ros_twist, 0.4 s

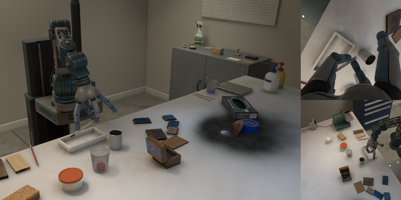R 492 -96 1012, 27 14 -95, 96 -15 25, 4, tips 0 -11 158, 102 0 154, 0 13 158, -88 0 160. Camera 1538 -798 1592, -66 66 -36, 69 72 4

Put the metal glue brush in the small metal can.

twist: {linear: {x: 0.074, y: 0.022, z: 0.065}, angular: {x: 0.13, y: -0.27, z: -0.54}}
gripper: {position: 0.000}
thumb: {thumb_x: 0.000, thumb_y: 0.000, thumb_z: 0.000}
index: {index_x: 0.000, index_y: 0.000, index_z: 0.000}
middle: {middle_x: 0.000, middle_y: 0.000, middle_z: 0.000}
ring: {ring_x: 0.016, ring_y: 0.000, ring_z: 0.003}
